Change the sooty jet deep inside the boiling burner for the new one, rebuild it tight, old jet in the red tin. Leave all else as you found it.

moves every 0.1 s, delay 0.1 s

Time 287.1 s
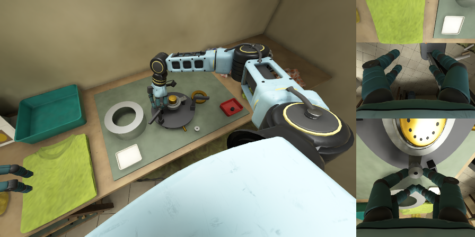C559 R474636350482596481554493416022t518482630i519520631m481506626r481495626e554565337 L399590252502600501589498546062t519539631i519461631m481461631r481539631e386549177 E466559

R500499508502566496500t501517494i500473488m500488494r500512494
R501499508502573495500t500515494i500475489m500490495r500510495
R503499508502575496500t500515495i500477490m500491496r500509496
R505499508502576496500t500514495i500478491m500492496r500508496e496497501
R507499506502576496500t500513496i500479492m500493497r500507497e490497502
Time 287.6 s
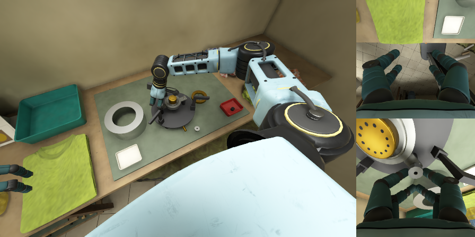C559 R473636353480598500473495404022t518481630i519520631m481506627r481495627e557563336 L399590252502600501589498546062t519539631i519461631m481461631r481539631e386549177 E466559

R508499505502576495500i500480492r500506497
R509499503502576495500t500512496i500481493m500494498
R509499502502568496500t500509497i500486495m500496498r500504498
R504499500501528498500t500503499i500495499m500499499r500501499
R499499498500481501500t500499500i500501500m500501500r500499500e503498500
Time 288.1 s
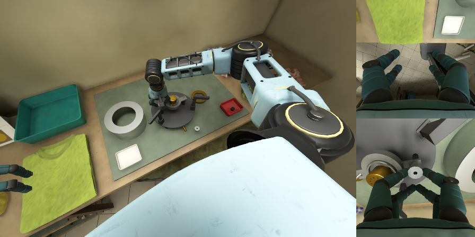C559 R476636356497598517402501479023t518481631i519519631m481507627r481495627e552563337 L399590252502600501589498546062t519539631i519461631m481461631r481539631e386549177 E466559

R495499496499445503500t500497500i500503500m500503500r500497500
R494499495498430504500t500496500i500505500m500504500r500496500
R494499494498425505500
R495499492498424505500t500499500i500501500m500508502r500491502
R497499491498424505500m500509503r500489503e506500499
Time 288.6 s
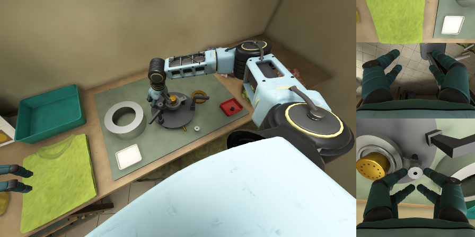C559 R474636355485598510431497427031t518476631i519524631m481511627r481491627e556563337 L399590252502600501589498546062t519539631i519461631m481461631r481539631e386549177 E466559

R499499491498424505500m500510503r500489503e499500500
R501499491498424506500m500507502r500492502e493501501
R502499491498428506500t500505500i500495500m500499501r500501501
R502499493499448504500m500497501r500503501
Rt500505500i500495500
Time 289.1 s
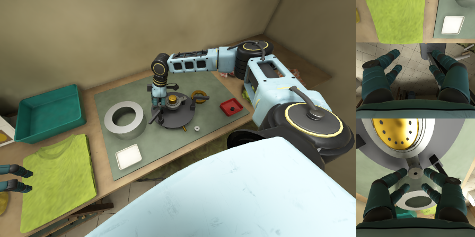C559 R473636351480597486533493406029t518477631i519523631m481521630r481479630e556563337 L399590252502600501589498546062t519539631i519461631m481461631r481539631e386549177 E466559

R501499498500490501500t500504499i500494499m500495499r500504499
Rt500511496i500482493m500484494r500516494
Rt500518492i500472486m500475487r500525487
R501499500500504500500i500473487m500480489r500520489
R500499502501524498500i500474489m500489495r500511495
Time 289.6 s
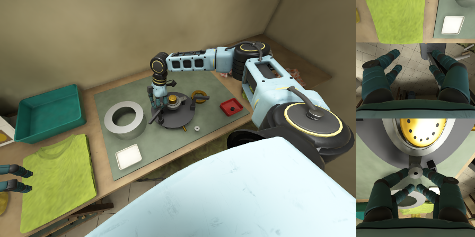C559 R474636350482596480555493417021t518481631i519519631m481506626r481494626e554564337 L399590252502600501589498546062t519539631i519461631m481461631r481539631e386549177 E466559

R499499505502548497500t500516494i500476490m500491496r500509496
R500499507502566496500t500515495i500477491m500492497r500508497e508494500
R501499508502573496500t500514495i500478491m500493497r500507497
R503499508502575496500t501513496i500479492m500494497r500506497
R505499508502576496500t501512496i500481493m500495498r500505498
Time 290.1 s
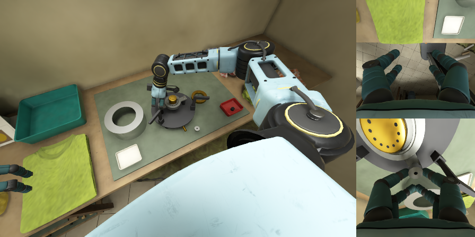C559 R473636352479598495494494400021t518481631i519519631m481506627r481494627e557563337 L399590252502600501589498546062t519539631i519461631m481461631r481539631e386549177 E466559

R506499507502576495500t501511497i500483494m500497499r500503499
R508499505502576495500i500484494m500498499r500502499e484500502
R509499503502576495500t500509497i500486495m500499500r500501500e480500502
R509499502502569496500t500507498i500490497m500499500r500501500
R504499500501528499500t500502499i500497499m500499500r500501500
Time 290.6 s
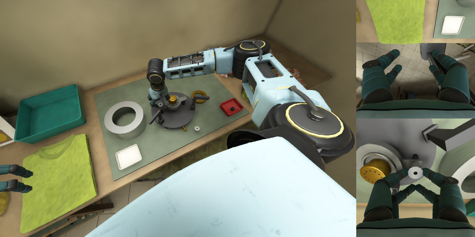C559 R476636356493599516409500459022t519481631i519519631m481506627r481493627e553563337 L399590252502600501589498546062t519539631i519461631m481461631r481539631e386549177 E466559

R498499498500481502500t500499500i500501500m500501500r500499500
R495499496499444504500t500497500i500504500m500503500r500497500
R494500495498429504500t500496500i500505500m500505500r500495500e515496499
R495500494498425505500t500496500i500506500m500512502r500489502e513496499
R495499493498425505500t500498500i500502500m500512503r500488503
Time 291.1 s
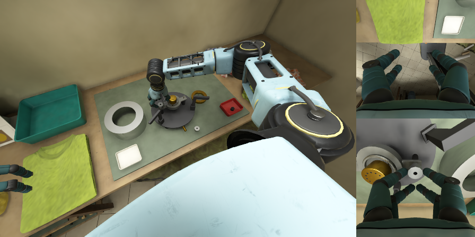C559 R475636355489598514417499444029t519477631i519522631m481509628r481490628e555563337 L399590252502600501589498546062t519539631i519461631m481461631r481539631e386549177 E466559

R496499492498425505500t500501500m500510503r500490503
R498498491498424505500i500499500m500506502r500494502
R501499490498424506500m500504501r500496501
R503499490498428506500
R503499493499448505500e491502501
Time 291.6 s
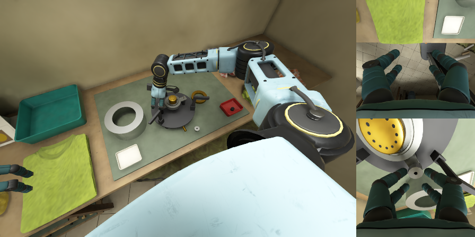C559 R473636352479597491512493401032t519476631i519525631m481522631r481478631e556563337 L399590252502600501589498546062t519539631i519461631m481461631r481539631e386549177 E466559

hold
R501499498500489501500
hold
hold
hold
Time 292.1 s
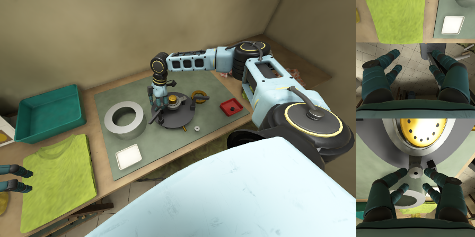C559 R474636350482596480555493417032t519477631i519524631m481523631r481477631e554564337 L399590252502600501589498546062t519539631i519461631m481461631r481539631e386549177 E466559

Rt500506500i500495500m500495500r500505500
hold
Ri500495500m500495500r500505500
Rt500505498i500495498m500495498r500505498
Rt500512495i500483494m500484494r500515494
Rt500519492i500474488m500476488r500523489
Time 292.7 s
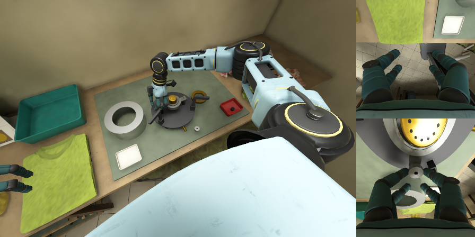C559 R474636350482596480555493417025t519480632i519521631m481518631r481482631e554564337 L399590252502600501589498546062t519539631i519461631m481461631r481539631e386549177 E466559

R501499501501514499500t500518493m500481491
R500499503501537497500i500475489m500489495r500511495
R499499506502558496500t500514495i500480493m500495498r500505498
R500499508502570496500r500506498e507495500
R502499508502575496500r500506498e502493501
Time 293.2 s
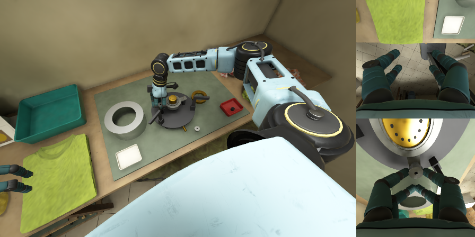C559 R473636351480597488526493404022t519482631i519520631m481505626r481494626e556563337 L399590252502600501589498546062t519539631i519461631m481461631r481539631e386549177 E466559

R504499508502576496500t500513496i500481493m500495498r500505498
R506499507502576496500t500512496i500482493m500496498r500504498
R507499506502576495500i500483494m500498499r500503499
R508499504502577495500t500511497i500485495m500499500r500501500
R509499502502577495500t500510497i500486496m500499500
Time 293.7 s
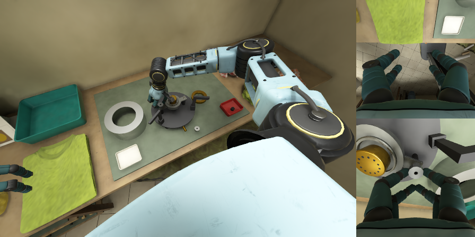C559 R475636355486598511427497432022t519481631i519520631m481506627r481493627e556562337 L399590252502600501589498546062t519539631i519461631m481461631r481539631e386549177 E466559

R506499501502550497500t500505498i500493498m500499500r500501500
R501499499501503500500t500501500i500501500m500499500r500501500e496497501
R496499497499460503500t500498500i500502500m500502500r500498500
R494499496498435504500t500497500i500505500m500504500r500496500
R494499495498427505500t500496499i500505500m500505500r500495500
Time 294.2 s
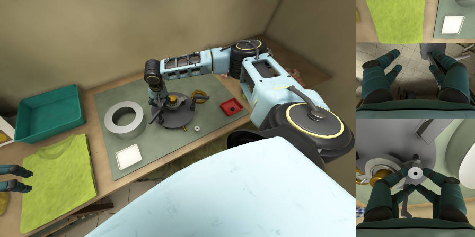C559 R476636356496598517404501471025t519479632i519521631m481507628r481492628e552562337 L399590252502600501589498546062t519539631i519461631m481461631r481539631e386549177 E466559

R495500493498425505500i500501500
R496499492498425505500t500499500m500508502r500492502
R497499491498424506500i500499500m500510502r500491502e500500500
R499498491499424506500m500509502r500491502
R502499490499424506500m500507502r500493502
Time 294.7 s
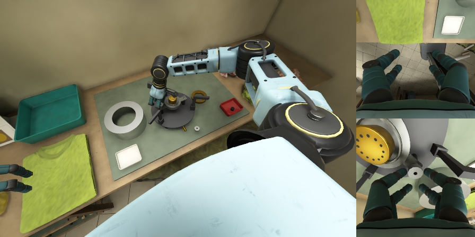C559 R473636353480598498479494402031t518476631i519524631m481516629r481484629e557563337 L399590252502600501589498546062t519539631i519461631m481461631r481539631e386549177 E466559

R503499492499437505500t500506500i500495500m500499502r500501502
R502499494499460503500m500498501
Rt500506499m500496500
Ri500495499m500495499r500505499
Rt500512496i500483494m500484494r500516494
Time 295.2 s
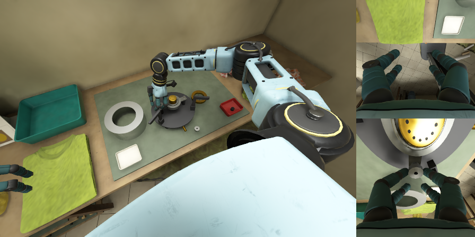C559 R474636350482596481554493416025t519480632i519521631m481519631r481481631e554564337 L399590252502600501589498546062t519539631i519461631m481461631r481539631e386549177 E466559

Rt500518492i500472487m500475488r500525487
R500499501500513499500t500518492r500521489
R500499504501536498500t500517494i500475490m500489495r500511495
R500499506502558496500t500515495i500478491m500492497r500508497e508494500
R500499507502571496500t500514496i500479492m500493498r500507498e508493500
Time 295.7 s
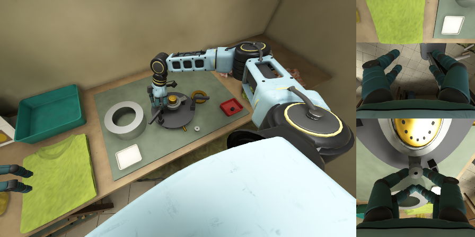C559 R473636350481597483543493410021t519482630i519519631m481506626r481495626e555564337 L399590252502600501589498546062t519539631i519461631m481461631r481539631e386549177 E466559

R502500508502575496500t500513496i500481493m500495498r500505498e502493501
R504500508502576496500t500511496i500484494m500498499r500502499
R505500507502576495500t500509497i500488496m500501500r500499500
R507500506502576495500t500507498i500491497m500504501r500497501
R508499504502576496500t500506499i500492498m500505502r500496502
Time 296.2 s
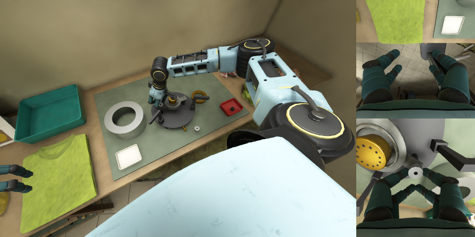C559 R474636354483598508443496418022t518481631i519519631m481507627r481493628e556562337 L399590252502600501589498546062t519539631i519461631m481461631r481539631e386549177 E466559

R509499503502576496500i500493498r500496501e481503501
R506499501502550497500t500503499i500496499m500501500r500499500e485500501
R501499500500504500500t500500499i500500499m500497499r500502499e496497501
R496500498499460502500t500498499i500502500m500499499r500500499
R494500496498435504500t500497499i500505500m500502499r500498499
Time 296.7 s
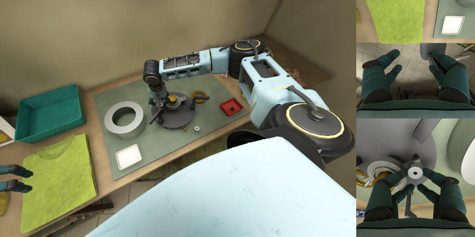C559 R477636356499598518401502486024t518479632i519520631m481510628r481490628e551562337 L399590252502600501589498546062t519539631i519461631m481461631r481539631e386549177 E466559

R494499494498426505500t500496500i500506500m500509501r500491501
R495499493498425506500m500511502r500489502
R496499492498425506500t500499500i500500501m500510502r500490502e508499499
R498499491499424506500i500499500m500507502r500493502
R499498491499424506500i500498500
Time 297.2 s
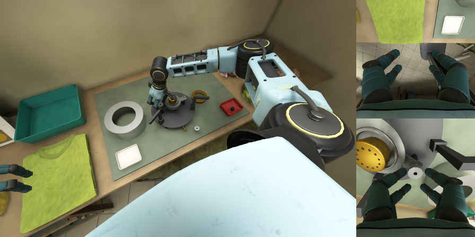C559 R473636354481598503459495409034t518475631i519526631m481519629r481481629e557562337 L399590252502600501589498546062t519539631i519461631m481461631r481539631e386549177 E466559

R502499490499424505500m500503501r500497501
R502499492498437504500t500505500i500495500m500497501r500503501
R502499494499460503500
Rt500505500i500495500m500495500r500504500
Rt500503499i500494499m500495499r500505499
